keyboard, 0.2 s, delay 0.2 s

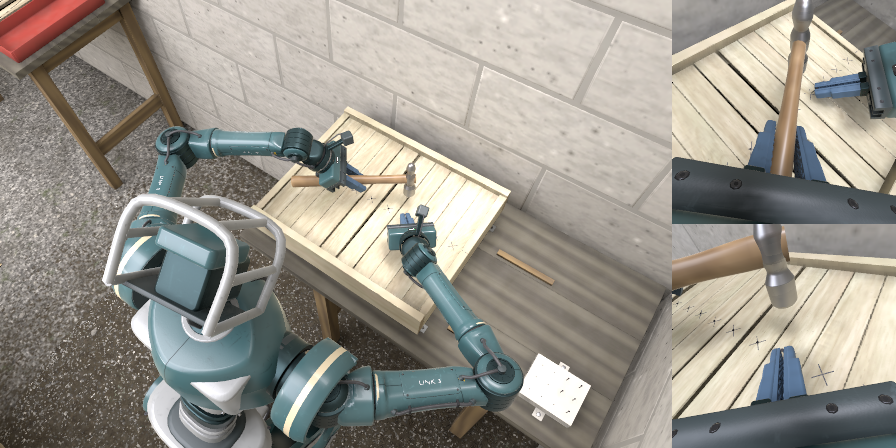R 123 1143 689, -5 54 84, 100 1 5, 3. L 11 1075 756, 67 74 -1, -3 1 -100, 21. Base. Camera 1287, -4 86 51, 100 5 0

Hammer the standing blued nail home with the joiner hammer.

R> f3 w1 z2 L> x21
